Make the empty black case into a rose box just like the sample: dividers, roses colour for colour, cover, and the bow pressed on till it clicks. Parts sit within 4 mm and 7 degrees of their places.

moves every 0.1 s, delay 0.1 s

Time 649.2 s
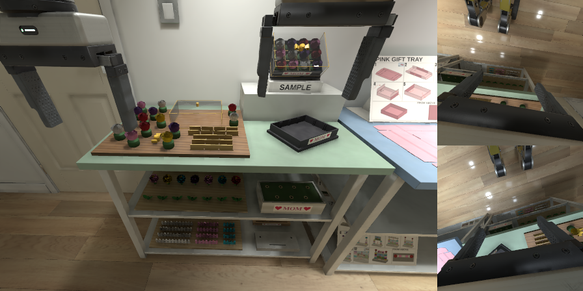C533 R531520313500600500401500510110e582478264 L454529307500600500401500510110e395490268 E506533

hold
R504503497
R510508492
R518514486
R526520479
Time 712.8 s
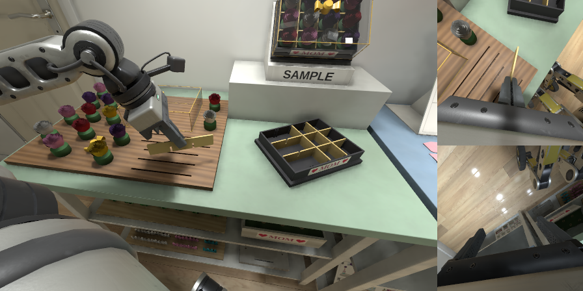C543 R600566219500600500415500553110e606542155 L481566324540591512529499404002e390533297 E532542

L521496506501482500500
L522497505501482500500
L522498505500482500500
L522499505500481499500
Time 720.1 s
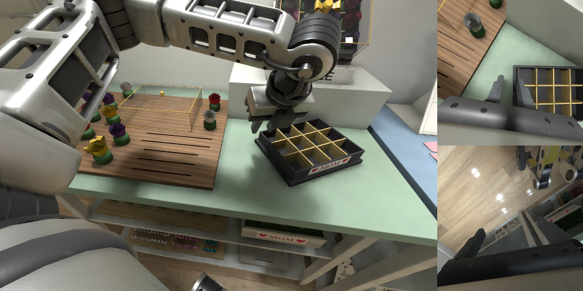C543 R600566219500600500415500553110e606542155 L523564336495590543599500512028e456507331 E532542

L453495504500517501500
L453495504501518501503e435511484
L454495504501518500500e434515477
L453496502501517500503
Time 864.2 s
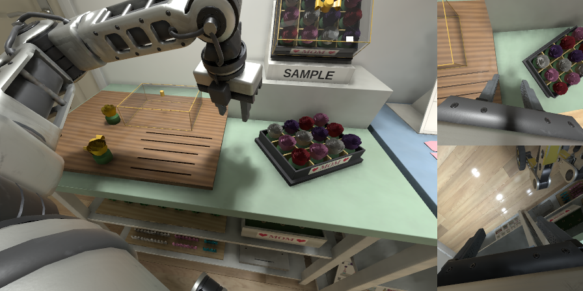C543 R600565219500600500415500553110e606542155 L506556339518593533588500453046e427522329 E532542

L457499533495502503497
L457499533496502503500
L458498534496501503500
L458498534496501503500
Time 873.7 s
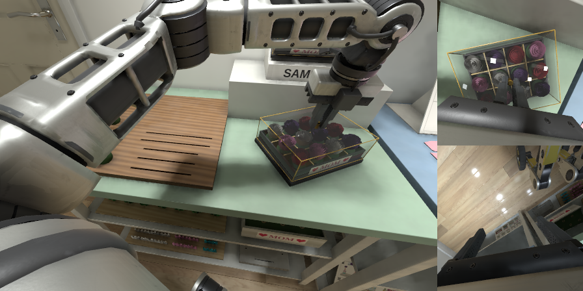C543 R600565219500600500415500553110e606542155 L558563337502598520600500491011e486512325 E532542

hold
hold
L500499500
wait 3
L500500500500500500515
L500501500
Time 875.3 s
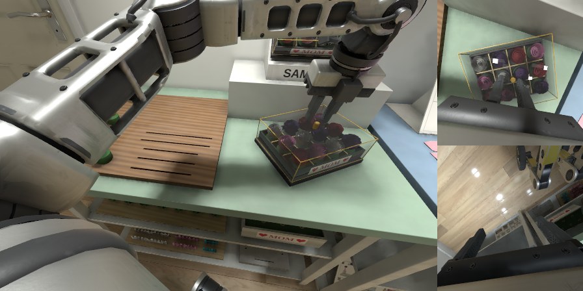C543 R600565219500600500415500553110e606542155 L555558337502598521600500491026e484510325 E532542

L455497501501501500503
L449501501502501500500
L448504501502501500504
L447506501
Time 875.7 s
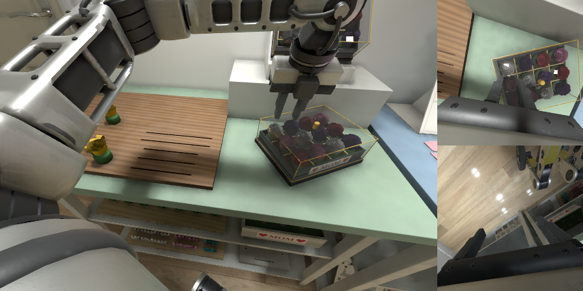C543 R600565219500600500415500553110e606542155 L536557337503597523600500490030e465509330 E532542

L447506501501501501500
L447506501501501501500
L447506501501501500500
L447506501502501500503
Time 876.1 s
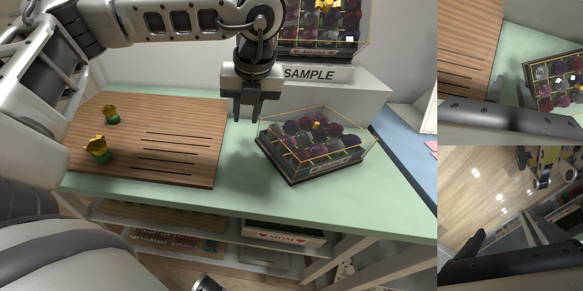C543 R600565219500600500415500553110e606542155 L512560338503597525599500489030e442512331 E532542

L448505501502501501504e448510484
L448505501e448510479
L448506501501501500500
L448506501502501500500
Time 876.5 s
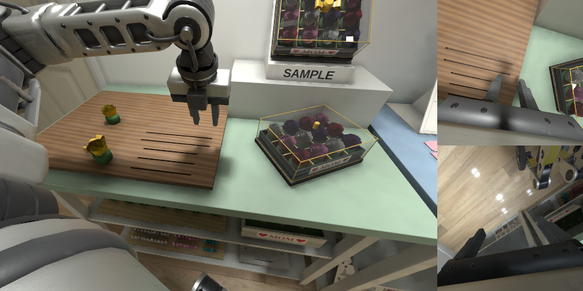C543 R600565219500600500415500553110e606542155 L489562338504596527599500487034e419517324 E532542

L448505501
L448505501501500500503
L448506501502501500500
L448506501
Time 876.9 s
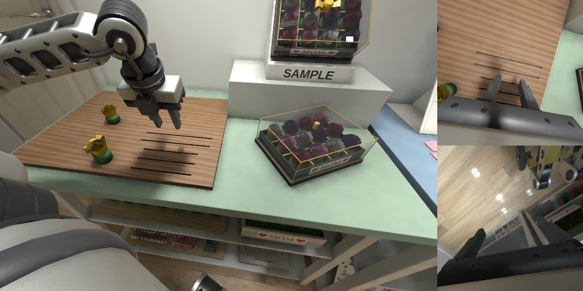C543 R600565219500600500415500553110e606542155 L466564338505595530599499486037e397527308 E532542

L448506501501501501500
L448505501502501501500e478526450
L448505501502500500503e483526449
L448506501501500500500e490523454
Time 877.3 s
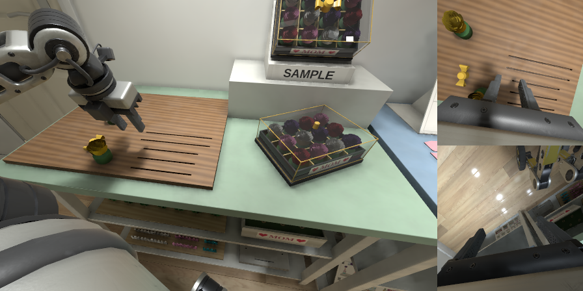C543 R600565219500600500415500553110e606542155 L443567338505594532599500484040e385538286 E532542

L449506501501501500500e494519457
L455505501e497513466
L463503501e499509476
L475503501e500506486
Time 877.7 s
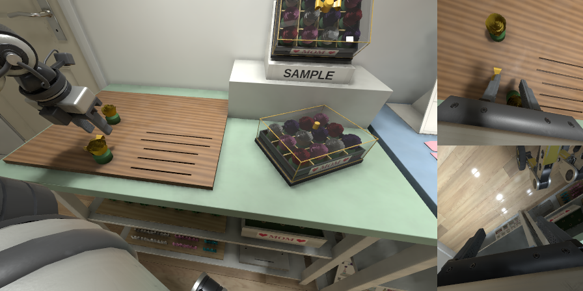C543 R600565219500600500415500553110e606542155 L422569339506594533599499484040e382546267 E532542

L484502501
L492501500
hold
hold
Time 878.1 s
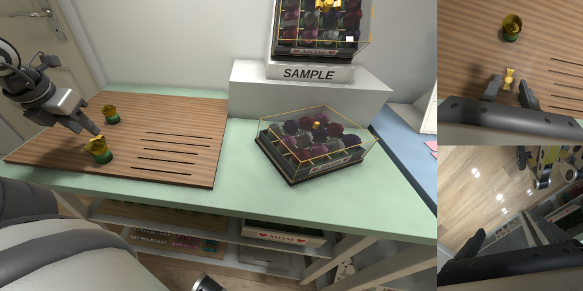C543 R600565219500600500415500553110e606542155 L416570339506594533599500483040e382548263 E532542

hold
hold
L499507500
L497515500
L498518500
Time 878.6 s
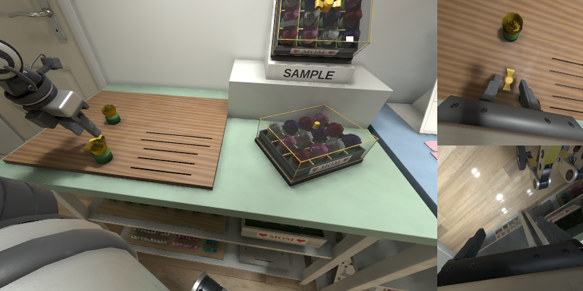C543 R600565219500600500415500553110e606542155 L416572339506594533599500484040e382548262 E532542

L499516500501500500500
L500513500e502506495
L500510500
L500505500
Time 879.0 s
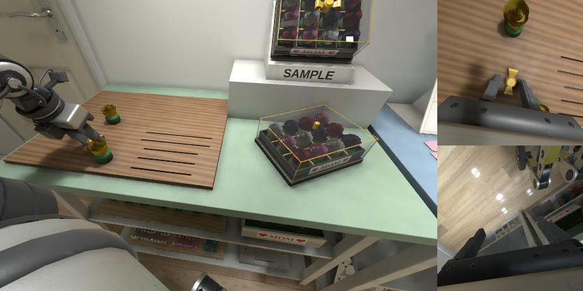C543 R600565219500600500415500553110e606542155 L415579339506594534599500484040e382550259 E532542

L500502500
hold
L500500500500500500460
hold
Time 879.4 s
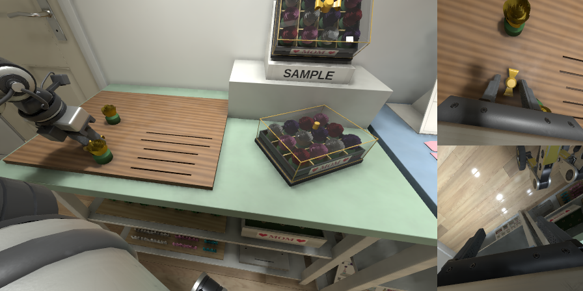C543 R600565219500600500415500553110e606542155 L415580339506594534599500484039e382550258 E532542

hold
hold
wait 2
L500490500
L502479500
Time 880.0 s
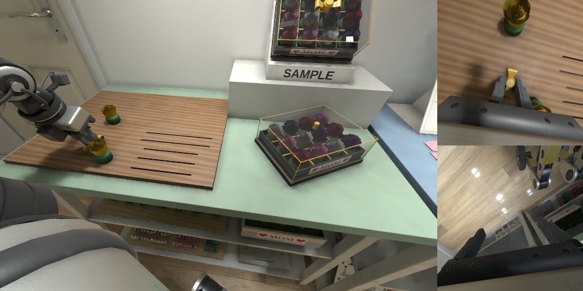C543 R600565219500600500415500553110e606542155 L415579339506594534599500484021e382550258 E532542

L510469502500502500500
L519462504500505500500e500490530
L530463506499508500500e502488540
L540469507499511500500
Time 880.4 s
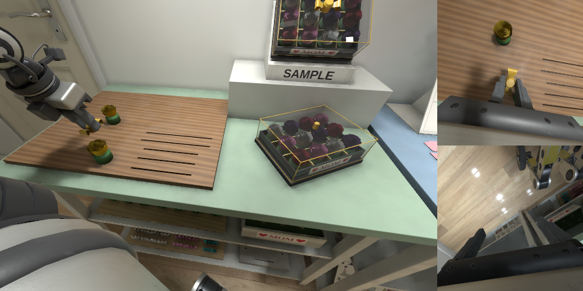C543 R600565219500600500415500553110e606542155 L421565340507594534598500479021e382547266 E532542

L547476508500512500500
L550482507500512500500
L551487506500512500500
L552490504500512500500
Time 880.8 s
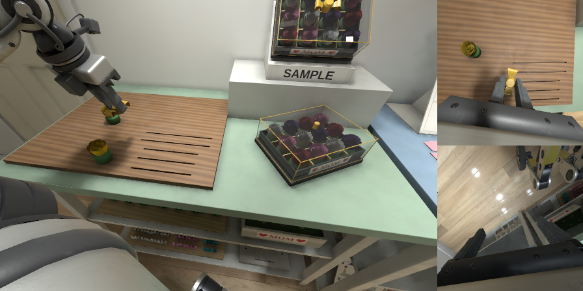C543 R600565219500600500415500553110e606542155 L442555343513594532592501461021e384538285 E532542

L553493501500512499500
L554496500500512499500
L554498499500513499500
L554499498500513500500
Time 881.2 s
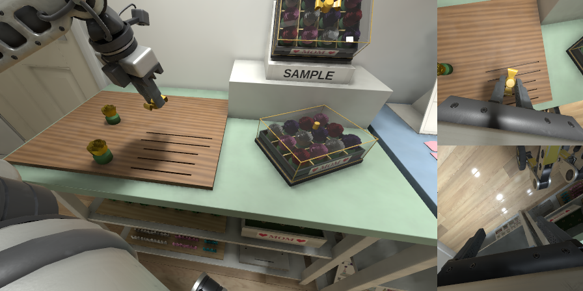C543 R600565219500600500415500553110e606542155 L466552344518594529584500445021e393529302 E532542

L553499497500512500500e530480531
L553500497500512499500
L553501496500512499500
L554503496500512499500
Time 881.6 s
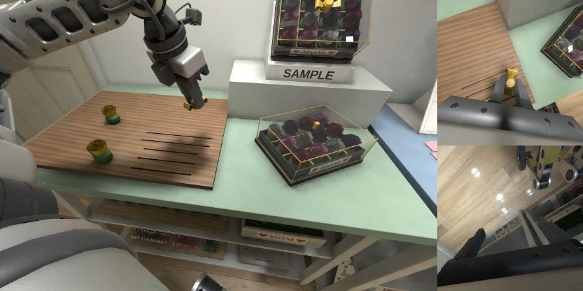C543 R600565219500600500415500553110e606542155 L489552343523594524572500430021e406521316 E532542

L554502496501512499500
L553502495501512500500
L553503495500513500500
L554503496500513499500e545491513
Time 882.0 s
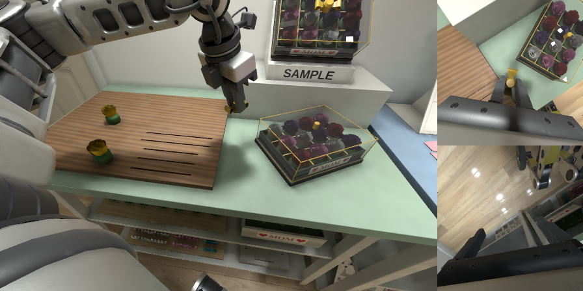C543 R600565219500600500415500553110e606542155 L513553341527594520558501418021e425516327 E532542

L553502496500512499500
L553501496500512499500
L553502496500511500500
L552503496501509500500
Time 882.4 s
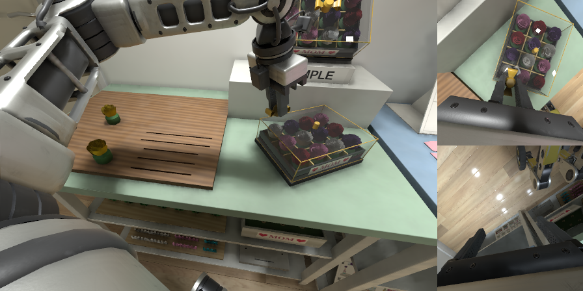C543 R600565219500600500415500553110e606542155 L537554339530594513541500409021e446513332 E532542

L546502496501506499500
L538501497
L526500499
L516501499
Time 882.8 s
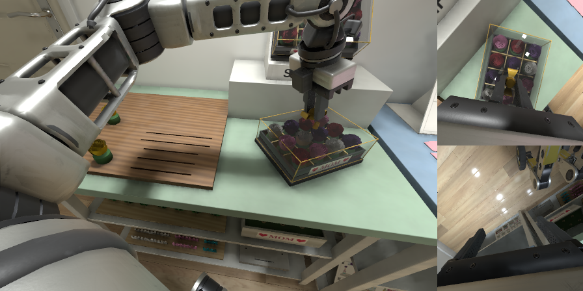C543 R600565219500600500415500553110e606542155 L556555337531594512534500406021e466513331 E532542

L508501500
hold
hold
hold
hold
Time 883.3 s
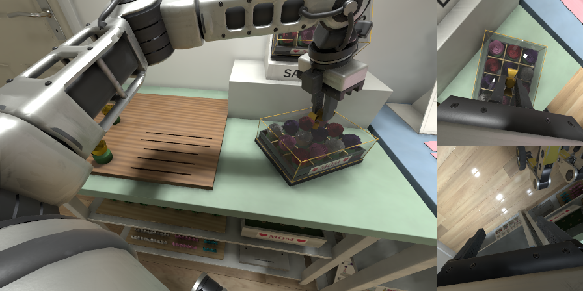C543 R600565219500600500415500553110e606542155 L559555337532594512535500406021e470513331 E532542

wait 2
L500501500
L500503500
L500505500
L500506501
L500506501500501500500
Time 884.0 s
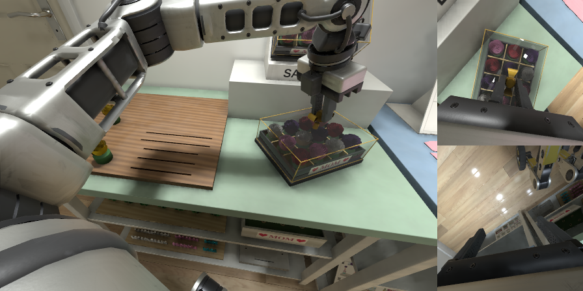C543 R600565219500600500415500553110e606542155 L559557337532594512535500406021e470514331 E532542

L500506500
L500505499
L500505500
L500506500
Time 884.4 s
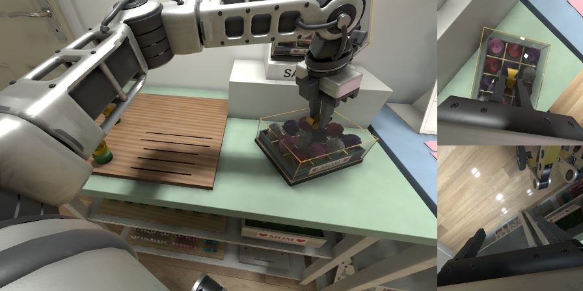C543 R600565219500600500415500553110e606542155 L559559337532594512534500406021e470515331 E532542

L500506500
L500506500
L500506500
L500506500
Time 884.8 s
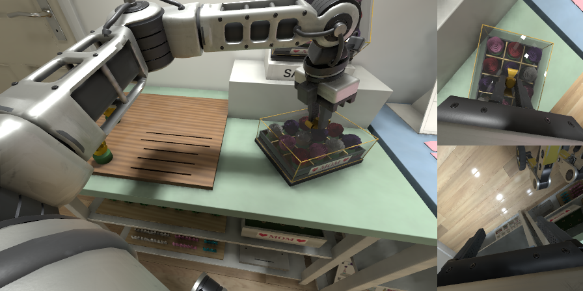C543 R600565219500600500415500553110e606542155 L559562337532594512534500406021e470516331 E532542

L499506500
L499508500
L499511500
L499512500
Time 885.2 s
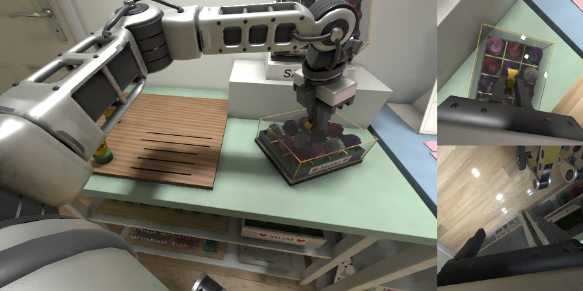C543 R600565219500600500415500553110e606542155 L559562337533594512534500406021e469517332 E532542

hold
hold
L500501501500500500500
hold
hold
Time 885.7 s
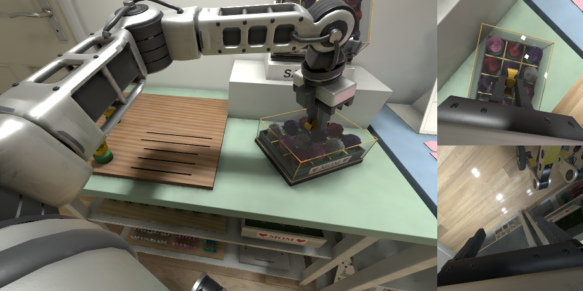C543 R600565219500600500415500553110e606542155 L559563337533594512534500406021e469517332 E532542

hold
L500500500
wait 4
L500506500500500501520
L500509499499500501500
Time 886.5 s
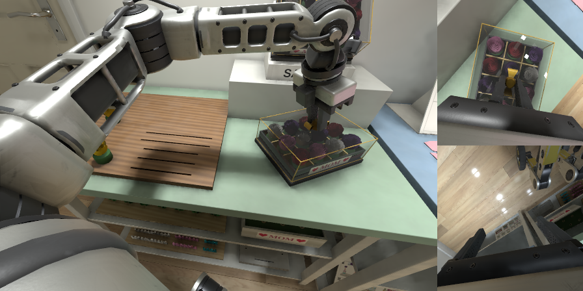C543 R600565219500600500415500553110e606542155 L559563337533594512534500406021e469517332 E532542

L500499500
L500489500
L496479499
L490474497500500500503
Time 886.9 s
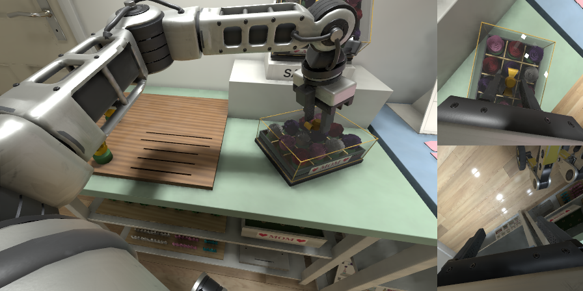C543 R600565219500600500415500553110e606542155 L559562337532594511534500406041e469516332 E532542

L476475495
L463478491500500500504
L455482486
L454485482500500500505
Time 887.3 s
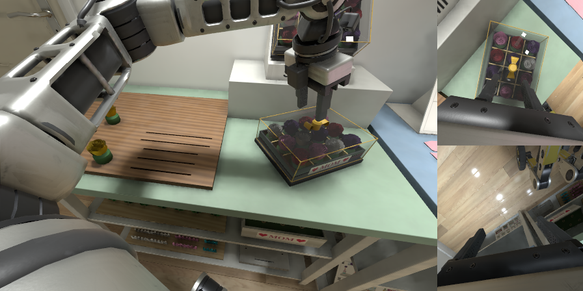C543 R600565219500600500415500553110e606542155 L549551335532594512534500406048e460512332 E532542

L455487478
L456487475499500501504
L457488472
L459489472e466494490
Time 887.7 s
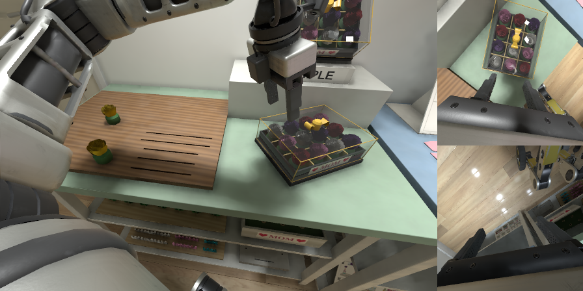C543 R600565219500600500415500553110e606542155 L529545325533594512534500406057e442510331 E532542

L465490474
L471492478
L480495484
L487497490
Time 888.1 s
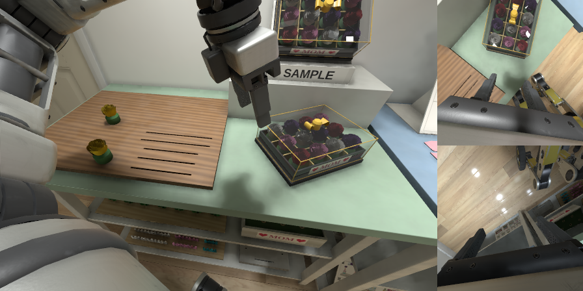C543 R600565219500600500415500553110e606542155 L514540314533594512534500406057e429509327 E532542

L494498495
hold
hold
hold
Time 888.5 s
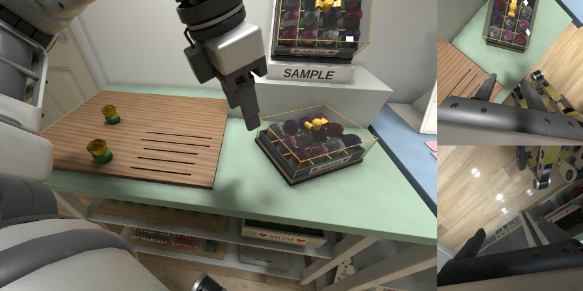C543 R600565219500600500415500553110e606542155 L510539311532594511534500406057e427509326 E532542

hold
hold
hold
hold
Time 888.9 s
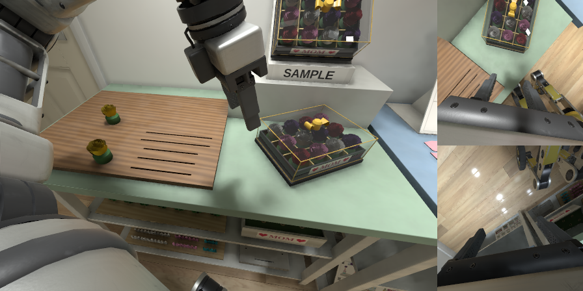C543 R600565219500600500415500553110e606542155 L510539311532594511534500406057e427509326 E532542

hold
hold
hold
hold
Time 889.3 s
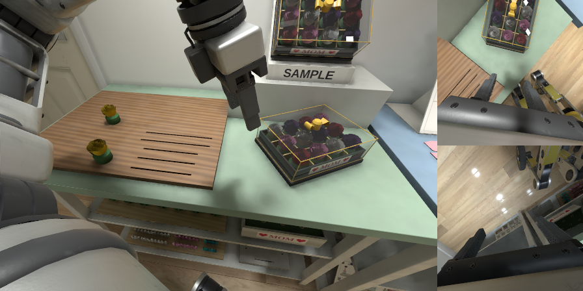C543 R600565219500600500415500553110e606542155 L510539311532594511534500406057e427509326 E532542

done
